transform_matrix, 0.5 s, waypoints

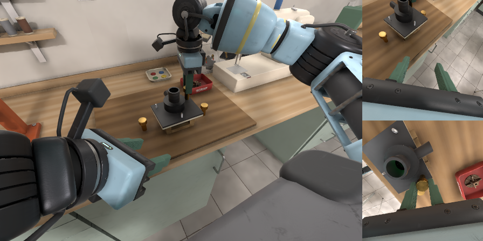R 565 -268 1027, 0 0 -100, 95 -30 0, 25. L 360 -67 1062, 36 -64 -68, -88 -48 -1, 56. Base. Head -29 45. Camera 187 -39 1308, 63 -34 -70, -48 -88 0
right matrix: 0.298 0.955 0.003 0.565 0.955 -0.298 0.003 -0.268 0.003 0.002 -1.000 1.027; gripper: 0.025
left matrix: 0.322 -0.877 0.356 0.360 -0.601 -0.480 -0.639 -0.067 0.731 -0.008 -0.682 1.062; gripper: 0.056
base: 0.000 0.000 0.000
head: -0.498 0.779

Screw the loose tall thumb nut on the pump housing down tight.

right matrix: 0.988 0.156 0.008 0.566 0.155 -0.988 0.005 -0.267 0.009 -0.004 -1.000 1.026; gripper: 0.020
left matrix: 0.323 -0.877 0.356 0.361 -0.601 -0.480 -0.639 -0.067 0.731 -0.008 -0.682 1.062
